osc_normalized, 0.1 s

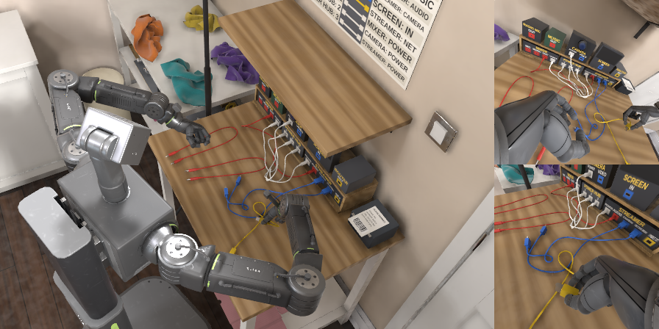R 439 -175 81, -50 30 -81, 86 26 -44, 12, tips 14 26 104, 20 51 106, 6 51 105, -9 35 50, -18 34 45. L 430 122 193, -22 -86 -47, -91 1 41, 10, tips 15 -23 91, 15 -55 91, 6 -37 63, -8 -34 55, -18 -33 50. Base. Camera -209 -679 1395, 45 42 -78, 72 -69 4

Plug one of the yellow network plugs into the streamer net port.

[0.034, -0.014, 0.001, -0.006, 0.040, -0.103, 1.00, 0.000, 0.000, 0.000, 0.000, 0.000, 0.000, 0.000, 0.000, 0.000, 0.000, 0.000, 0.000, 0.000, 0.000, 0.000, 0.000, 0.000, 0.000, 0.000, 0.000, 0.000, 0.74, 0.000, 0.000, 0.000, 0.000, 0.000, 0.000, 0.000, 0.000, 0.000, 0.000, 0.000, 0.000, 0.000, 0.000, 0.000, 0.000, 0.000, 0.000]
